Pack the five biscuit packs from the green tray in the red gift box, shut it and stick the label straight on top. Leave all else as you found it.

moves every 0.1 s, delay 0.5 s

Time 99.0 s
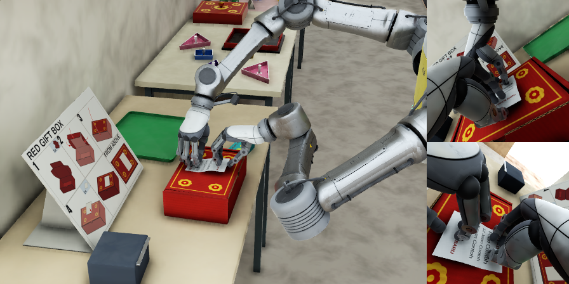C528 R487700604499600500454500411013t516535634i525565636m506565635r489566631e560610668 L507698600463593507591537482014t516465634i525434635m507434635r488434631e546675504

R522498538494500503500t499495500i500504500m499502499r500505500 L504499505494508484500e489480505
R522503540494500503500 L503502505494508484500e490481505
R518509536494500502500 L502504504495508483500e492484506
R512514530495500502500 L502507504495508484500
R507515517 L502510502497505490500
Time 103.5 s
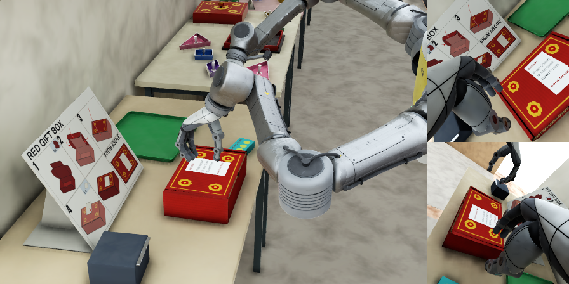C528 R510679644492599485454483413049t513518634i525583635m507584635r489584631e593599712 L494676568512599494589486457049t513482634i524416636m506417635r488416631e544644479

hold
hold
hold
hold
hold
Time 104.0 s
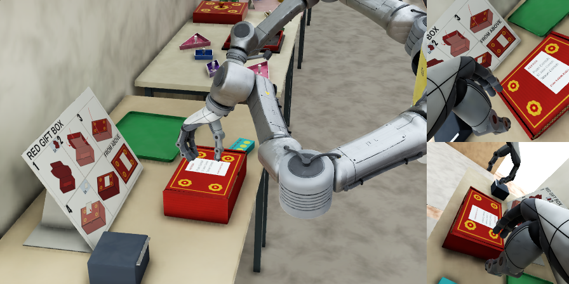C528 R510678644492599485454483413049t513518634i525583635m507584635r489584631e593599712 L494676568512599494589486458049t513482634i524416636m506417635r488416631e544644479

hold
hold
hold
hold
hold
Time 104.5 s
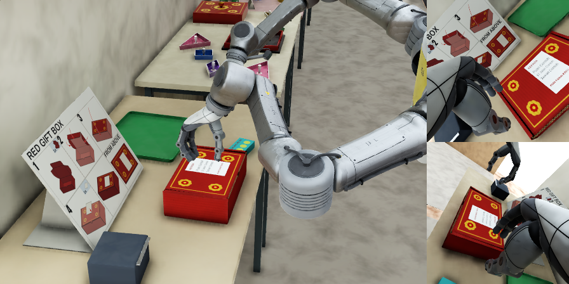C528 R510678643492599485454483413049t513518634i525583635m507584635r489584631e593599712 L494676568512599494589486458049t513482634i524416636m506417635r488416631e544644479

hold
hold
hold
hold
hold
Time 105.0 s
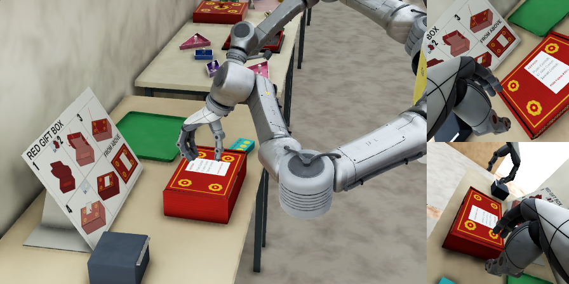C528 R510678643492599485454483413049t513518634i525583635m507584635r489584631e593599712 L494676568512599494589486458049t513482634i524416636m506417635r488416631e544644479

done
